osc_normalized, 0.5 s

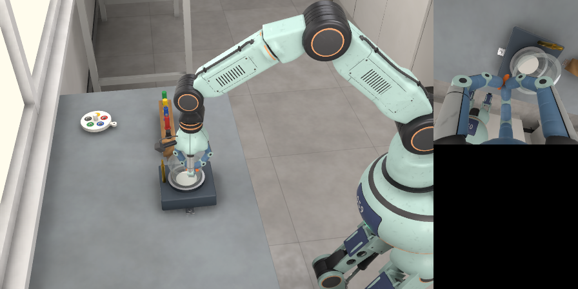R 537 -122 146, 0 1 -100, -24 -97 -1, 4, tips 0 -14 133, 7 4 133, -6 4 133. Base. Camera 658 876 1109, -14 -74 -66, -98 19 0

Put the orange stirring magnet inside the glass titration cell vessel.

[0.063, -0.364, -0.141, 0.002, -0.001, -0.133, 1.00, 0.000, 0.000, 0.000, 0.000, 0.000, 0.000, 0.000, 0.000, 0.000, 0.000, 0.000, 0.000]
